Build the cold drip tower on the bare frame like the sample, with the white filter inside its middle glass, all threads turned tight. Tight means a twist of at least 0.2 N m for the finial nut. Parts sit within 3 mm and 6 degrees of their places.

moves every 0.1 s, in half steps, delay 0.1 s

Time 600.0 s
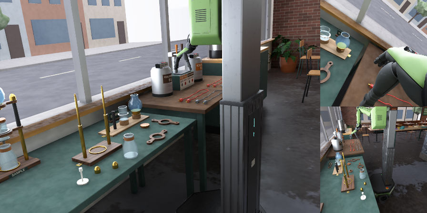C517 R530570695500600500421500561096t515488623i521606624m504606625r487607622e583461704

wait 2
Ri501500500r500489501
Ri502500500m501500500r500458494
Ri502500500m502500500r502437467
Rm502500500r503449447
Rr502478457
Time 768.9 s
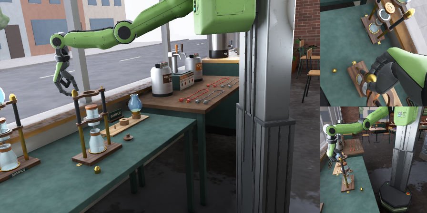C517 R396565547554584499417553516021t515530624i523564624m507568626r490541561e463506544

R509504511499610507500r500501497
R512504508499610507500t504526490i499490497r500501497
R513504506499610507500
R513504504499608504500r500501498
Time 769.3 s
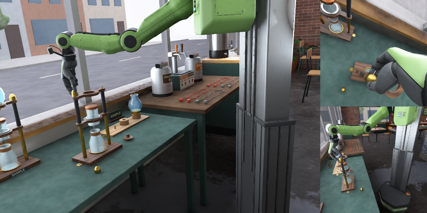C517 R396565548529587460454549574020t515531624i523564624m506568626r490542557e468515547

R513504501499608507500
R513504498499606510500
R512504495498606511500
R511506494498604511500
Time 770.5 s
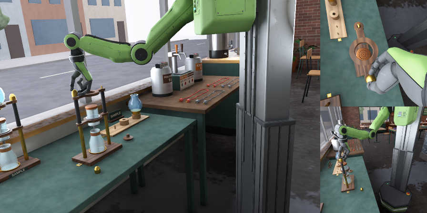C517 R399564548441581496578558523019t515530624i523561624m506567625r490543555e477528543

R497504497500500500500t502524491m500487495
Rt501511497i500498499m500494498
Rt500499500i500501500m500501500
Rt500498500i500502500m500502500
Rt500497500i500503500m500503500
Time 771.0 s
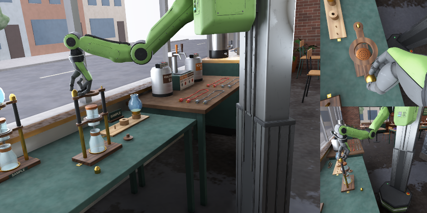C517 R399564548441581496578558522021t515529624i524562624m506567625r490543555e477527542

Rt500497500i500504500m500505500
R499502499t500493500i500508501r500498503
Ri500507501m500502500r500499505
Rt500497500i500504501r500499505
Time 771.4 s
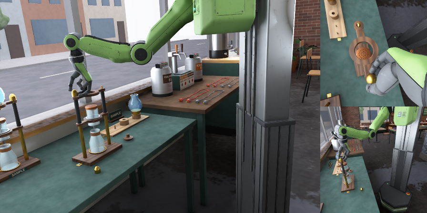C517 R398565548441581496578558523032t515523624i524569624m506572625r490542557e477528542

Rr500499506
Ri500501500r500499505
R499496501501484499500r500499504
R497494503501462496500
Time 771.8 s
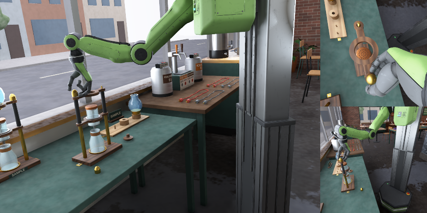C517 R398565548441581495578558524035t515522624i524571625m506572625r490541564e477528542

R496496507502434491500r500499501
R492498509504410490500
R490500508504398487500
R490500505502396486500
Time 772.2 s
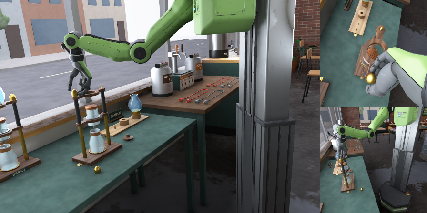C517 R398565548462585464551551569036t515522624i524572625m506572625r490540566e475526546

R489500503502396486500
R487500502501394487500
R489498501499392489500
R490498496500392492500
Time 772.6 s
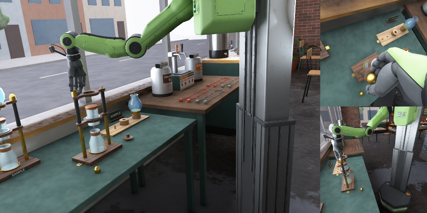C517 R397564548507587451491549587036t515522624i524572625m506572625r490540566e470519547

R491500495501390493500
R491500492501390493500
R492500490501388493500
R494500489501388493500
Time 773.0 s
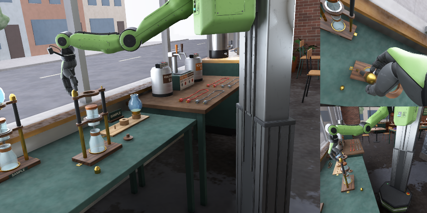C517 R396564548545586474432551552036t515522624i524572625m506572625r490540566e466511546

R495500488502388491500
R496498486502386491500
R501498484502386491500
R504500487504384490500
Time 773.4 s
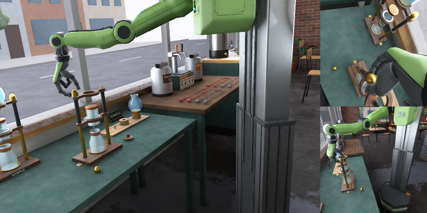C517 R396564547553582520419556485036t515522624i524572625m506572625r490540566e462504542

R506500487502384489500
R508498488502384489500
R511500491502384489500
R514502494502384489500
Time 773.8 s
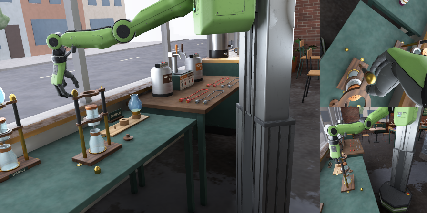C517 R397564546529578555456562435036t515522624i524572625m506572625r490540566e462504539

R516500501502386489500
R516500503502388489500
R514502505502388491500
R515502508501388493500
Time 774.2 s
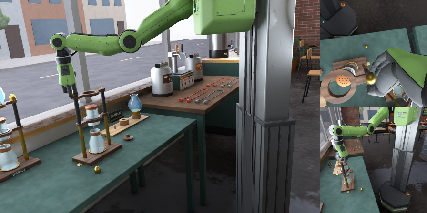C517 R398564546482577561524564427036t515522624i524572625m506572625r490540566e467515537

R513502512504390493500
R508502515504392493500
R505502512504408493500
R502502510503432494500
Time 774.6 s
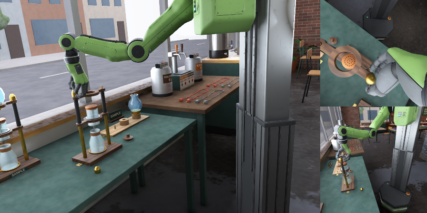C517 R399565547444578528574562475036t515522624i524572625m506572625r490540566e475526539

R500502508503460497500
R499500504501484499500t500501500m500498500
Rt500505500i500497501m500495500
hold
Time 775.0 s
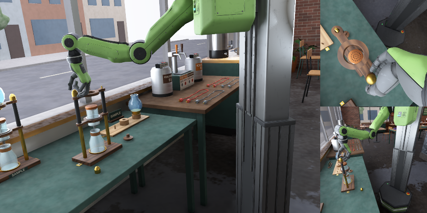C517 R399565547441579518578561490033t515523624i524571625m506570625r490540566e476527540

Rt500504500i500496500m500495500
Rt500504500i500494500m501500500
Rt500504500i500494499
R500500500t500501500i500495500
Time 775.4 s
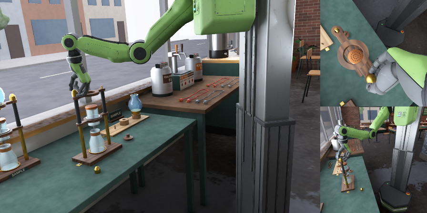C517 R399565547441579518578561490025t515527624i524566626m506569626r490540566e476527540

Rt500506498i500497499m500495498
Rt501516495i499492497m499489496r500501498
R500500500t502520494i498491497m499488496r500500497
Rm499488496r500500497
R500500497499516501500r500500497
R500500494497538503500m500488495r500500497
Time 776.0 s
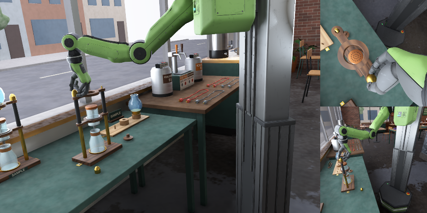C517 R399565548441578521577562486022t514529624i523564625m506568626r490540562e476526540

R498500490497566506500r500500497
R495500488496592507500
R491500486496606507500t504520494i499492498m500487495r500501497
R487500488496610507500t505521493
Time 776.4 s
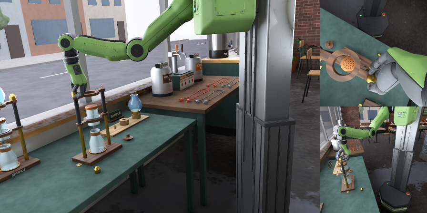C517 R399565547457577547557564448022t513529624i523563625m506568626r490540559e473524538

R484500491498612509500r500501498
R483500495498612509500t506523492i498490497m499485494r500501498
R483500498499614510500t506526490i498488496m499484493
R483500504499614513500r500501499
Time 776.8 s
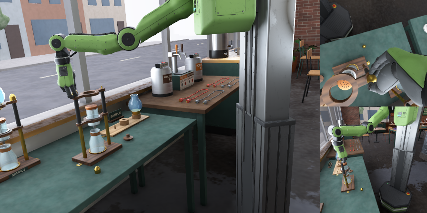C517 R397565546509577563488564424021t514530624i524564625m507568626r490542556e464509537

R485500508498616514500m499483492
R488500511498616514500t507525490m498483492r500501500
R489500515498616514500
R492500515498616514500
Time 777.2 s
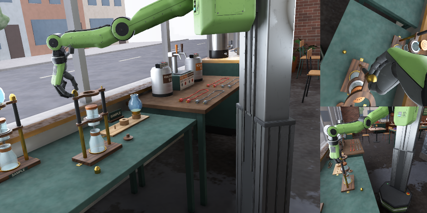C517 R396565546548580536429559463021t513531623i524564625m507569627r490543556e461501540

R495502517498616511500
R500502518498614511500
R504502517499614510500t509523492m499481491
R507502517499614510500
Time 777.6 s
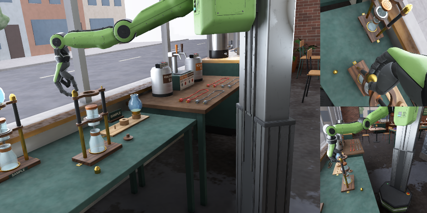C517 R396565547554584494419554522020t512532623i524564625m506569627r490543556e462504543

R508504515500612508500
R512504514502610510500
R515502511502610510500
R515502508502610507500
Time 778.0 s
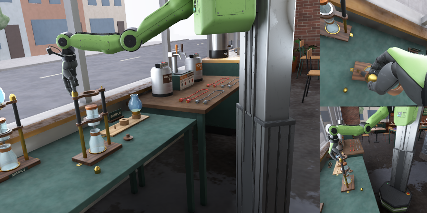C517 R396565548521587455467550581020t515531623i524563625m506569627r490543556e469516547

R517502505500610508500
R517500502501608511500t505524491i498487496m499481491
R515500498501606511500t503521493i498489497m499482492
R515500495498604511500t501517495i498491498m500485493
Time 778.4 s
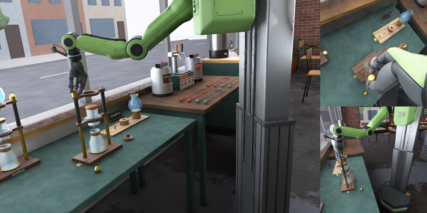C517 R397565549475587456533550580019t520531623i524563625m505568626r490543556e474524546

R514500491496606513500m500485493
R512500489496604513500t500519494
R508498488496588510500t500522493i498490497m500484493
R505498488496568507500t500526490i498490496
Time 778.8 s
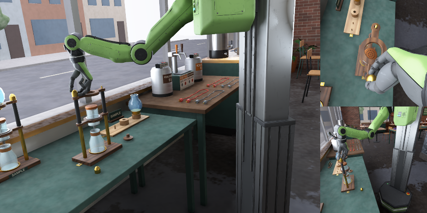C517 R398566549446582482571556543020t519529624i524562625m505567626r490543556e477528544

R502498491499540504500t500528489i498489496m500483492
R501498496499516501500
R501496496
hold
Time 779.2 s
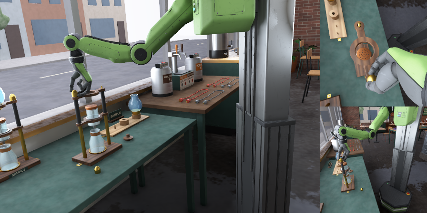C517 R398566548442581496579558523020t518529624i524561625m506567626r490543556e477528543

Rt500525491i499491497m500485493
Rt500512497i499496499m500493498
Rt500499500i500501500m500501500
Rt500498500i500502500m500502500
Rt500497500i500503500m500503500
R500500497t500497500i500504500m500503500
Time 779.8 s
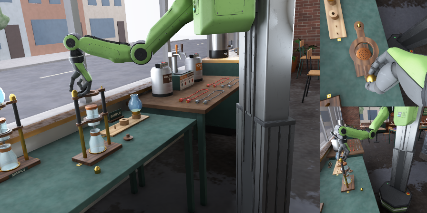C517 R399565548442581496579558523024t518527625i524563625m506568626r490543556e477527542

Rt499494500i500507500m500504500r500499503
Rt498495500i500506500m500502499r500497506
Rr500497507
Rt498499500r500499506
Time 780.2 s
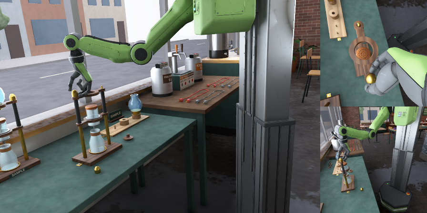C517 R398565548441581496578558523034t518522625i524570625m506572626r490542559e477528542

Rr500500504
R499498501501484499500
R497494506503462497500r500500502
R496494507504436493500r500500501
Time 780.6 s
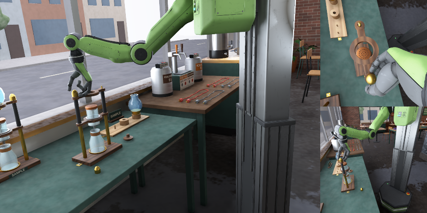C517 R398565548442581493577557527035t516521625i524571625m506572625r490540565e477528542

R493498507502412489500
R489500506504398487500
R489500506502394486500
R489500503502394486500
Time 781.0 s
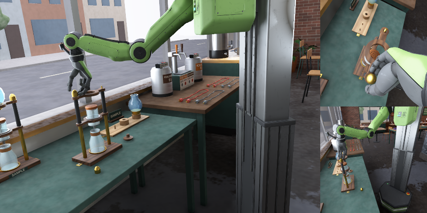C517 R398565548462585464551552569036t516521625i524571625m506572625r490540566e475526545

R489500501501394487500
R489498501499394489500
R489498498500392492500
R491500495501390493500
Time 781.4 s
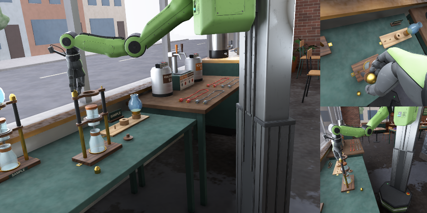C517 R397565548507587451491549587036t516521625i524571625m506572625r490540566e470519547

R491500492501388493500
R492500490501388493500
R494500489501388493500
R495500488502388491500
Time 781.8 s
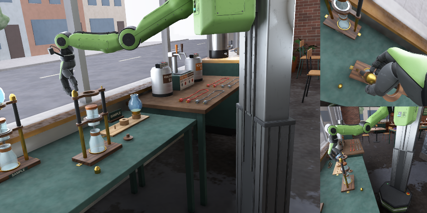C517 R396565548548585480427552545036t516521625i524571625m506572625r490540566e464509545

R496498486502386491500
R501498484502386491500
R504500487504384490500
R506500487504384490500
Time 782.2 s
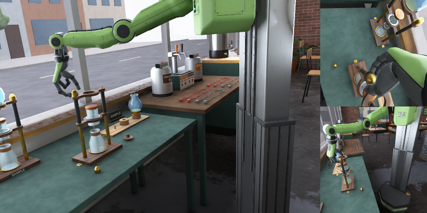C517 R396565547552582526421557477036t516521625i524571625m506572625r490540566e461503541

R508498488502384489500
R511500491504384487500
R512500495504386487500
R517502499502386489500
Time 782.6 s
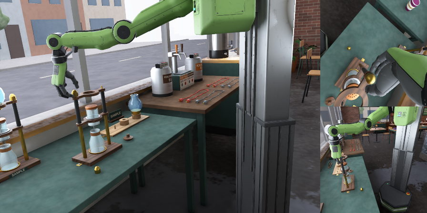C517 R397564546518577561472563428036t516521625i524571625m506572625r490540566e464509537

R517500502501386490500
R514502505502388491500
R513502509502390491500
R511502512504390493500
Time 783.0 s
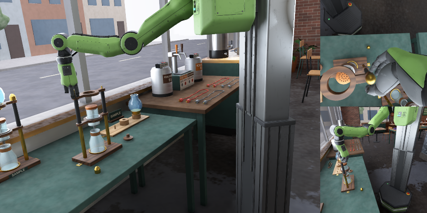C517 R398564546475577559532564430036t516521625i524571625m506572625r490540566e469518537

R508502515504392493500
R506502514504408493500
R503502511503430494500
R502502507503458497500
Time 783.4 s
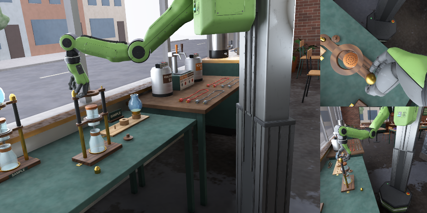C517 R399565547444578528574562475036t516521625i524571625m506572625r490540566e475526539

Rt499503499i500499500m500499500
Rt499506499i500496500m500496500
Rt499505500
Ri500496500m500496500
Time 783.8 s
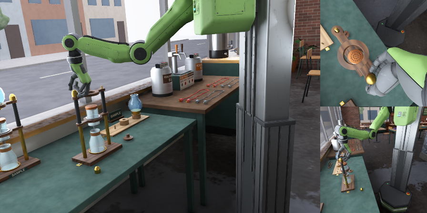C517 R399565547441578518578562490032t515524624i524570625m506571625r490540566e476527540

Rt500503500i500496500m500496500
Rt500504500i500496500m500501500
Rt501500500i500496500m500501500
Rt500499500i500496500
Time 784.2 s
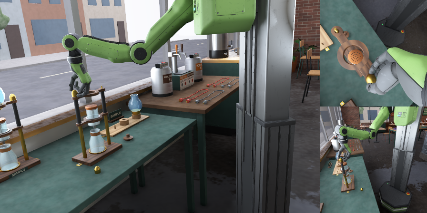C517 R399565547441578518578562490024t515527624i524564625m506569625r490540566e476527540

Rt501507498i499497499m500496499
Rt501508498r500500498
Rm500496499r500500497
R497500497499516501500
R497500494497538503500r500500497
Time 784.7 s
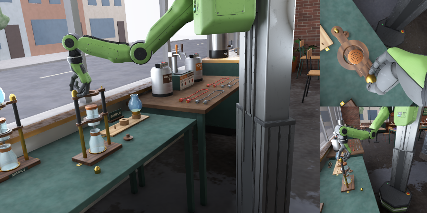C517 R399565547441578521577562486023t515528624i524563625m506568625r490540563e476527540

R495500490496566504500r500501498
R492500488496592507500
R489502488496606507500m500495499
R487502491497610506500
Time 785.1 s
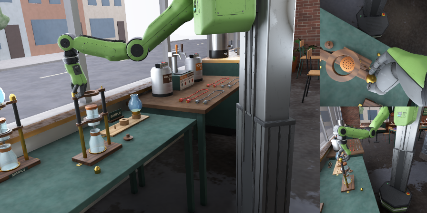C517 R399565547457577547557564448022t515529624i524563625m506569625r490541561e473523538

R484502494499612507500
R483502495498612509500
R483502501499614510500m500496499
R485502505499614513500r500500501
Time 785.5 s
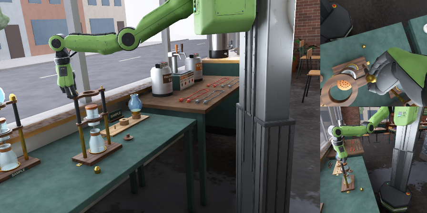C517 R397565546508577563487564424022t515529624i524563625m507568626r490541561e464509537

R486502509498616514500
R489502512496616513500t501506499
R492502515498616511500
R494502516498616511500
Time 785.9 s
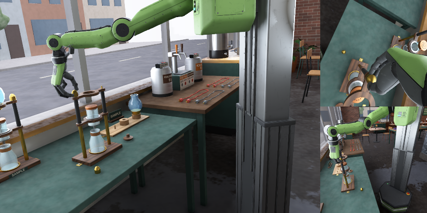C517 R396565546544580541433560455021t514530624i524563625m507568626r490541562e461503539

R498504517498616511500
R502506515498616509500
R505506515498614509500
R509506514499614507500
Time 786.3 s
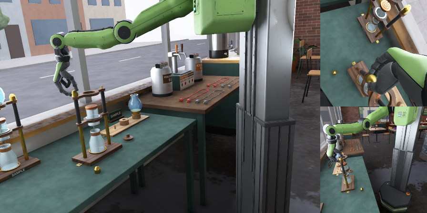C517 R396565548551585488421552531020t514530624i524563625m507567625r490541562e464507544

R512506511499612507500
R513508509499612507500
R515508508500610506500
R516508503500608506500t504505499i499497499
